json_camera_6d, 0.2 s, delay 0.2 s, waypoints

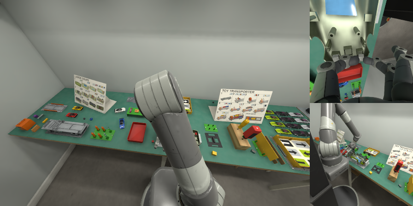R 48 248 765, -29 82 49, -12 48 -87, 9, tips 0 -17 158, 30 94 176, 0 14 160, -30 94 177. Base. Camera 810, 0 -70 -71
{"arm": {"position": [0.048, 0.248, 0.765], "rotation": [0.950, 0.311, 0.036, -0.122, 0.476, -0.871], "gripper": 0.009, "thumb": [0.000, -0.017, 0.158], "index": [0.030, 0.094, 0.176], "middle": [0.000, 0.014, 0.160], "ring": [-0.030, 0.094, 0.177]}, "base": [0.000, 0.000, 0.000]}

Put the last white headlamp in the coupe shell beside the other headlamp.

{"arm": {"position": [0.048, 0.253, 0.771], "rotation": [0.948, 0.315, 0.042, -0.119, 0.476, -0.871], "gripper": 0.000, "thumb": [0.000, -0.013, 0.155], "index": [0.030, 0.094, 0.177], "middle": [0.000, 0.007, 0.157], "ring": [-0.030, 0.094, 0.177]}, "base": [0.000, 0.000, -0.001]}
